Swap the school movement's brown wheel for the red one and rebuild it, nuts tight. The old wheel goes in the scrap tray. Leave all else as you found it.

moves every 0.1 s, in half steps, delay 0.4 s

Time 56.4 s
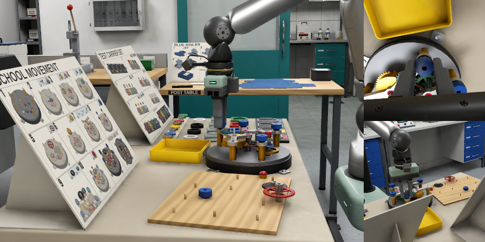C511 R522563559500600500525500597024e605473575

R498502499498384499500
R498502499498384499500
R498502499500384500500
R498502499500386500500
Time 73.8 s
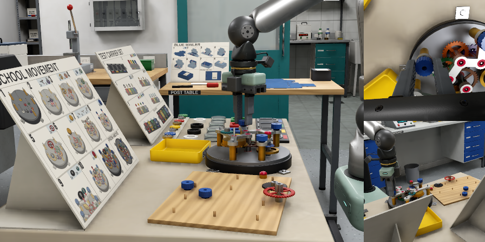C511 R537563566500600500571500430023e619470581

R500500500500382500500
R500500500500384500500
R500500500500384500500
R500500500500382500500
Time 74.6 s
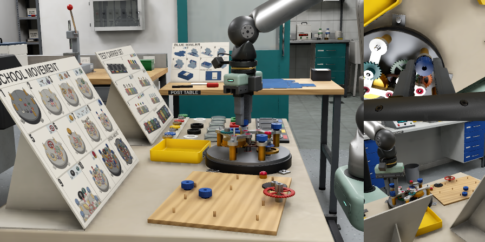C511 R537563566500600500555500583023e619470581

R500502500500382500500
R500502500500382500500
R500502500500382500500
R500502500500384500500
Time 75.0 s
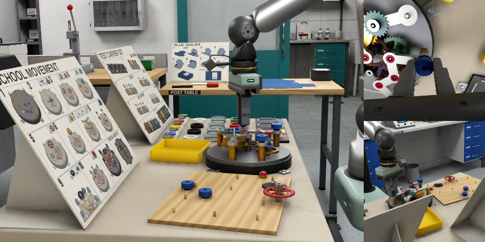C511 R537563566500600500469500595023e620470581

R500502500500384500500
R500502500500382500500
R500502500500382500500
R500502500500382500500
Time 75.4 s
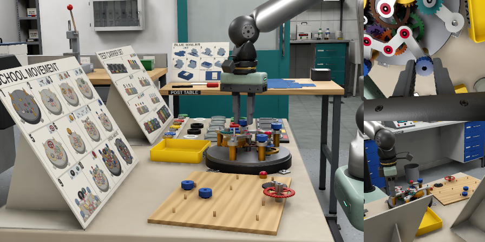C511 R537563566500600500411500545023e620470582

R500502500500382500500
R500502500500400500511
R500502500500482500500
R500502500500570500500
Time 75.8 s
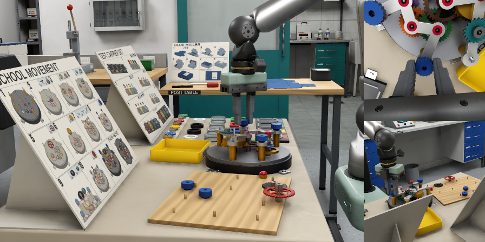C511 R537563566500600500414500448023e620470582

R500500500500608500500
R500500500500616500500
R500500500500616500500
R500500500500616500500
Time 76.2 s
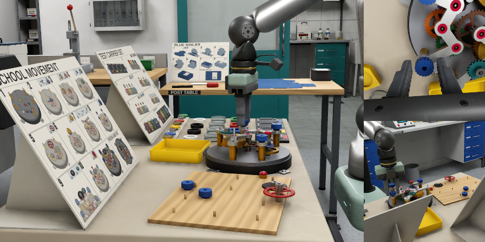C511 R537563566500600500461500408034e620470582

R500500500500618500500
R500500500500616500500
R500500500498616499500
R500500500498616499500
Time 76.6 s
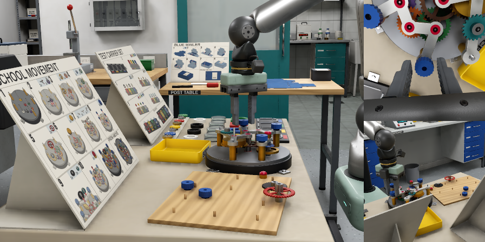C511 R537564566500600500403500474034e620470582

R500500500500616500500
R500500500501616498500
R500500500500616500500
R500500500500616500500
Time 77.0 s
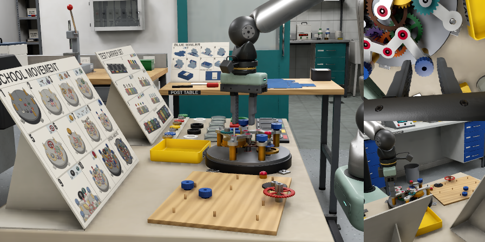C511 R537564566499600500413499549034e620470582

R500500500500616500500
R498500499500616500500
R500500500500616500500
R500500500500616500500
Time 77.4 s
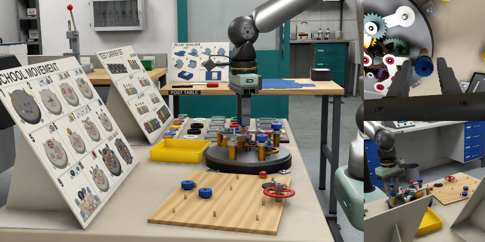C511 R537564566500600500495500600034e619470582

R500500500500616500500
R500500500499618502500
R500500500499618502500
R500500500500616500500
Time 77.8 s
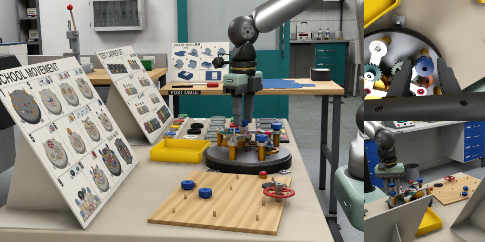C511 R537563566500600500574500567034e619470581

R500500500500616500500
R500500500500608500500
R500500500500568500500
R500500500
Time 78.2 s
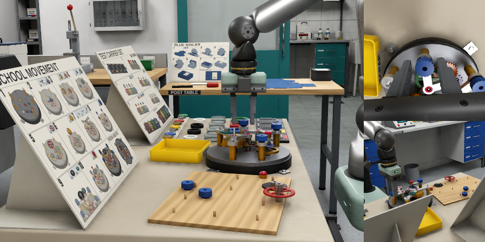C511 R537564566500600500600500495034e619470582

hold
hold
R500500500500450500466
R500500500500402500500
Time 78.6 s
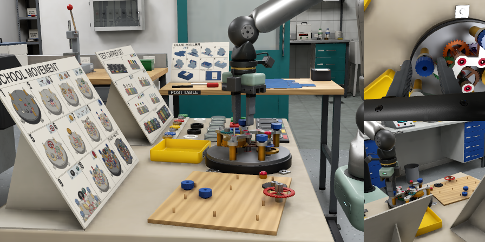C511 R537564566500600500563500422034e619470582

R500500500500386500500
R500500500500384500500
R500500500500384500500
R500500500500384500500
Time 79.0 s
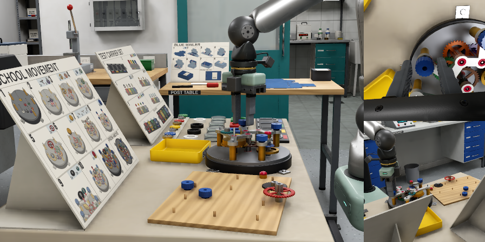C511 R537563566500600500573500432029e619470582

R500500500500384500500
R500500500500384500500
R500500500500384500500
R500500500500384500500
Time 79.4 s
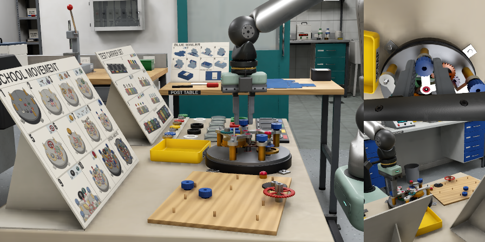C511 R537563566500600500599500513023e620470582

R500500500500384500500
R500500500500384500500
R500500500500384500500
R500500500500384500500
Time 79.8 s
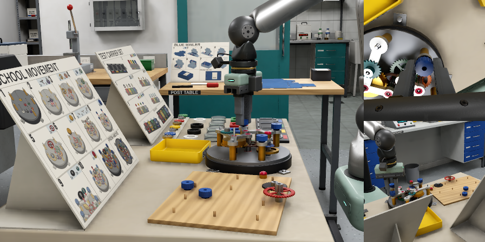C511 R537563566500600500553500585023e620470582

R500500500500384500500
R500500500500384500500
R500500500500384500500
R500500500500384500500
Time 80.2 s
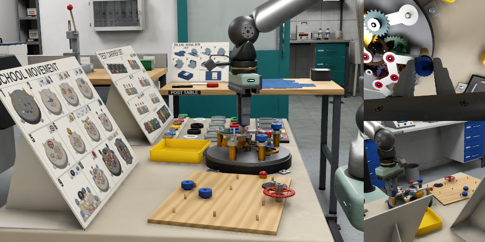C511 R537563566500600500468500595023e619470582

R500500500500384500500
R500502500500382500500
R500502500500384500500
R500502500500384500500
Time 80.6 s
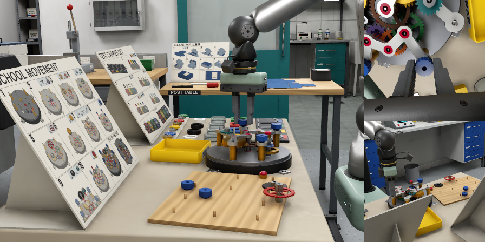C511 R537563566500600500406500535023e619470582

R500502500500384500500
R500500500500392500500
R500496500500434500500
R500492500500478500500
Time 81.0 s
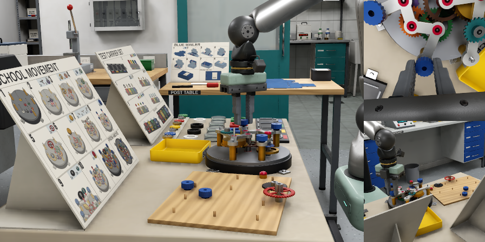C511 R537563566500600500414500449023e619470582

hold
R500498500500500500500
hold
hold
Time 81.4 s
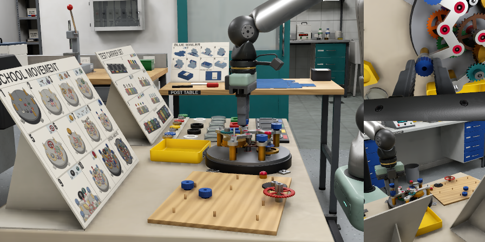C511 R537563566500600500470500405023e619470582

R502484492500532500500
R505470478500566500500
R510466449500586500500
R515470422500596500500
R517478405500598500500
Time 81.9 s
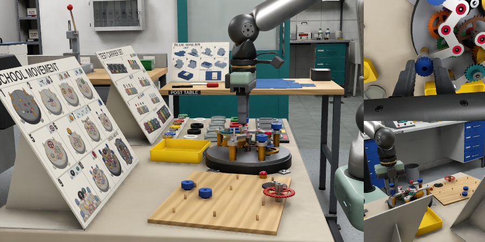C511 R537562566500600500471500404023e620470582

R520486396500594500500
R522496392498588499500
R524506391498586499500
R521516394500584500500
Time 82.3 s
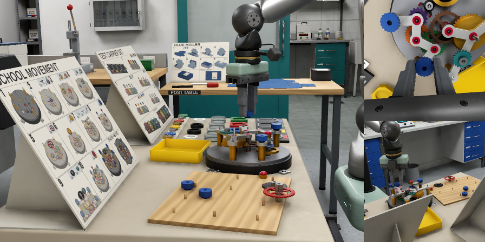C511 R539556558500600500427500431023e622470581

R520528396500586500500
R519542402498590499500e469512455
R518558413497592501500e469514451
R514572433499590502500
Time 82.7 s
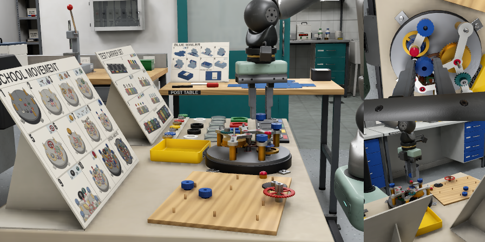C511 R545554532500600500400500502023e618470577

R508580459500584500500
R504568479500558500500
R501548494500530500500
R499528502
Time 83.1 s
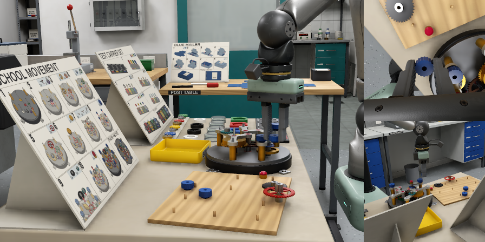C511 R549564510500600500424500564023e611473568

R499516502
R500508500499500502500
hold
hold
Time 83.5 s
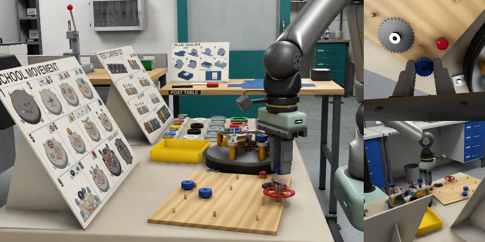C511 R550578504500600501459500591023e606476561

R500502500500500500510
hold
hold
hold
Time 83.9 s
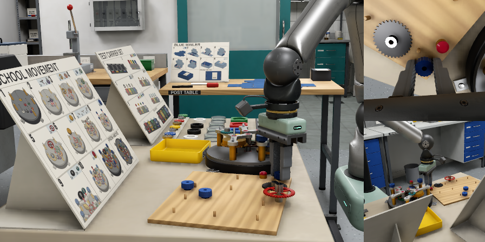C511 R550580504500600500460500592023e605476560

R500496500
R500482500500502500500
R501464503500512500500
R503448513500548500500
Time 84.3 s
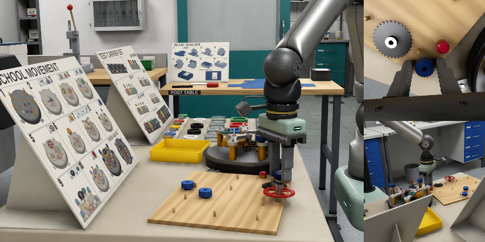C511 R550581504500600500460500592033e605476560

R504440527500584500500
R505440547500602500500
R509448565498604499500
R511456580498604499500
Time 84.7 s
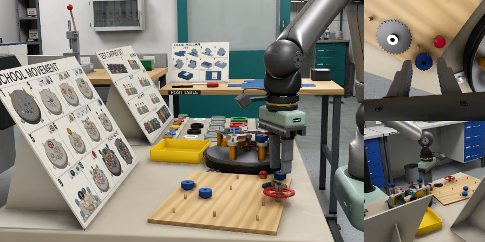C511 R550575505500600500469500595033e607475561

R513464590501604498500
R513472597501604498500
R512480599500604500500
R512488594500604500500
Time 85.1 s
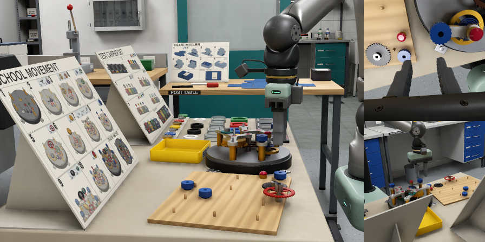C511 R552563517500600499543501590033e615472570

R512496587501604498500
R512504573501604498500
R508510558503602499500
R505518539503590499500
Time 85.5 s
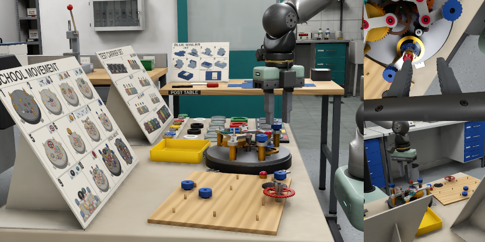C511 R554557538500600499595501532033e626469582

R502526521500574500500
R501526507500542500500
R499522502502514501500
R500514500
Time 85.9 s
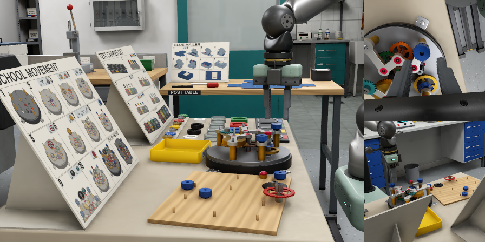C511 R556558552500600500593500464033e634469588

hold
hold
hold
R500498500500450500466
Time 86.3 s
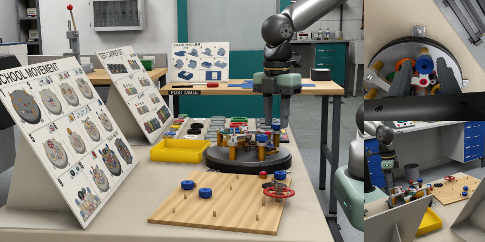C511 R557564555500600500574500433033e633469587

R500500500500400500500
R500500500500384500500
R500500500500382500500e495500511
R500500500500382500500
R500500500500382500500
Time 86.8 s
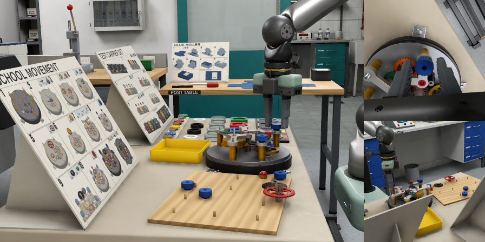C511 R557564555500600500584500446032e633469587

R500500500500382500500
R500500500500382500500
R500500500500382500500
R500500500500382500500
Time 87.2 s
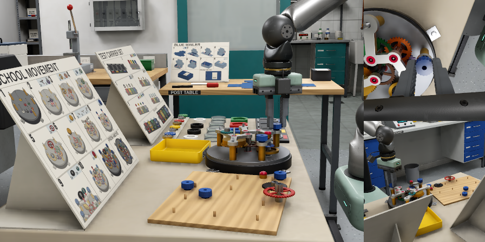C511 R557564555500600500595500532022e633469589

R500502500500384500500
R500502500500384500500
R500502500500382500500
R500502500500382500500
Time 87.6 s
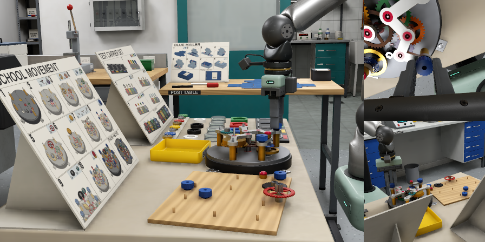C511 R557563555500600500534500594022e632469590

R500502500500382500500e495502511
R500502500500384500500
R500502500500382500500
R500502500500382500500
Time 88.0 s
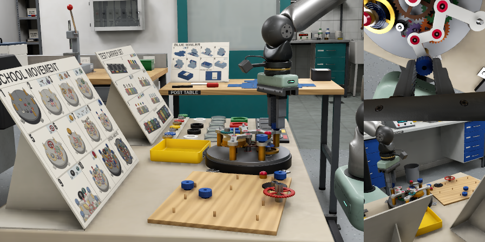C511 R557563555500600500448500585022e632469590

R500502500500382500500
R500502500500384500500
R500502500500382500500
R500502500500382500500e494500512
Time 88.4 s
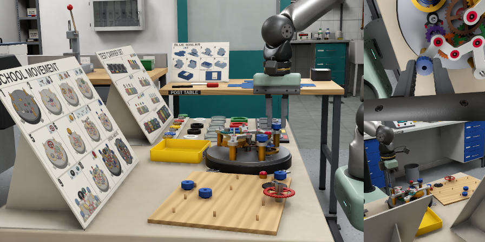C511 R557563555500600500401500512022e631470592

R500502500500382500500
R500502500500400500512
R500502500500482500500
R500502500500572500500
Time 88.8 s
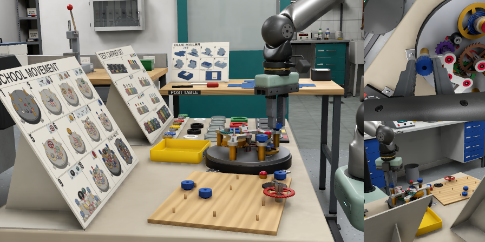C511 R557563555500600500421500439022e631470593

R500500500500612500500
R500500500500618500500
R500500500500618500500
R500500500500616500500
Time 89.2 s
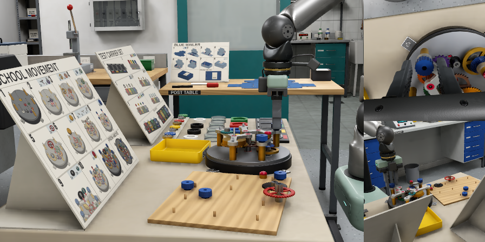C511 R557564555500600500478500402034e630470595

R500500500500616500500
R500500500500618500500
R500500500500618500500
R500500500500616500500
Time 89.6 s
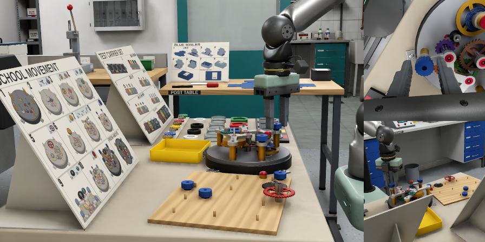C511 R557564555500600500411500454034e631470593

R500500500500618500500e498500499
R500500500500618500500
R500500500500618500500
R500500500500618500500
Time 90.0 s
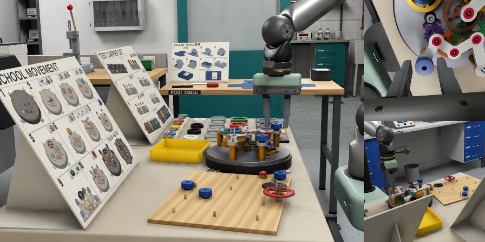C511 R557564555500600500409500541034e632469591

R500500500500618500500
R500500500500616500500
R500500500500616500500
R500500500500618500500
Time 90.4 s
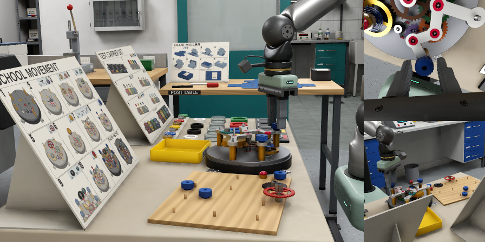C511 R557564555500600500475500597034e632469590

R500500500500618500500
R500500500500616500500
R500500500500616500500
R500500500499618502500
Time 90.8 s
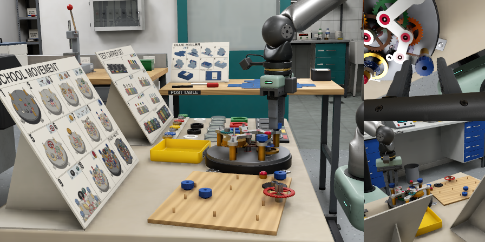C511 R557564555500600500560500580034e633469589

R500500500499618502500e501502503
R500500500500602500466
R498500499500518500500
R500500500500428500500
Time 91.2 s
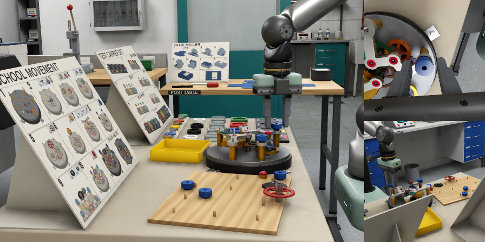C511 R557564555500600500600500503034e633469587

R500500500500388500500
R501500498500384500500
R500500500500384500500
R500500500500382500500
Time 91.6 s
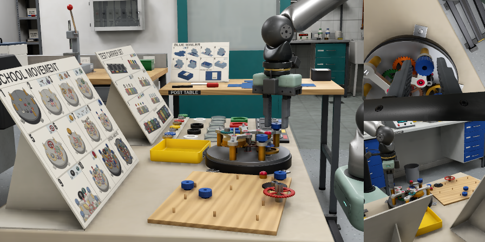C511 R557564555500600500582500443034e633469588

R500500500500382500500
R500500500500382500500
R500500500500382500500
R500500500500384500500e495500511
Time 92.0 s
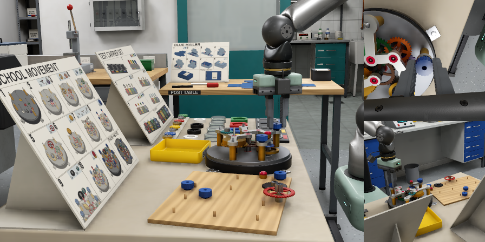C511 R557564555500600500595500531022e633469588

R498500499500382500500
R498500499500382500500
R498500499500382500500
R498500499500384500500
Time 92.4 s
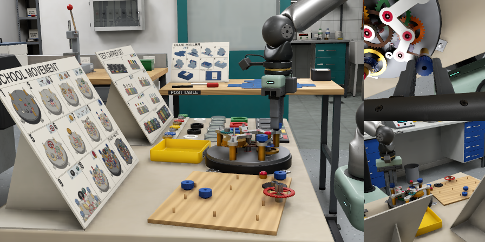C511 R557564555500600500534500594022e633469589

R498500499500384500500
R498500499500382500500
R498500499500382500500
R498500499500382500500e495502511
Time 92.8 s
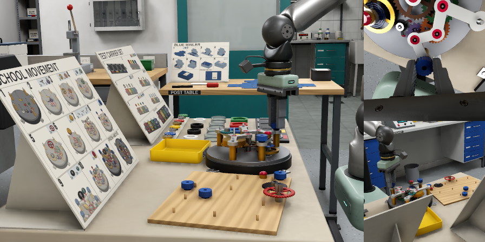C511 R557564555500600500448500585022e632469591

R498500499500382500500
R500500500500382500500
R500500500500384500500
R500500500500384500500
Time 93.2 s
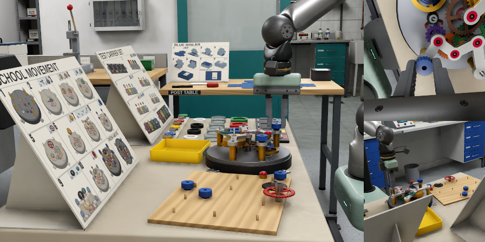C511 R557564555500600500401500513022e631469591

R500502500500382500500
R500502500500390500500
R500502500500432500500
hold
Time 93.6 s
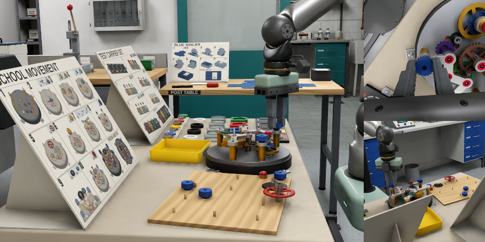C511 R557563555500600500421500438022e630470594

hold
R500502500500500500500
hold
hold
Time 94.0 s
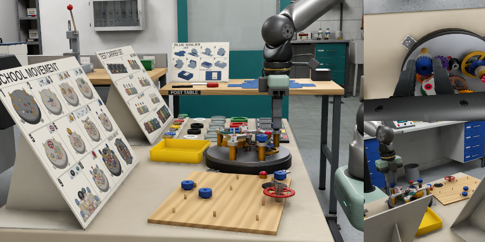C511 R557563555500600500494500400022e630470595

R500502500500552500512
R500502500500602500500e501500498
R500502500500618500500
R500500500500618500500
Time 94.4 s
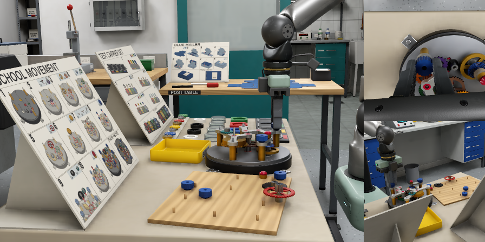C511 R557563555500600500496500400022e630470595

R500500500500616500500
R500500500500616500500
R501500498500618500500
R501500498500618500500
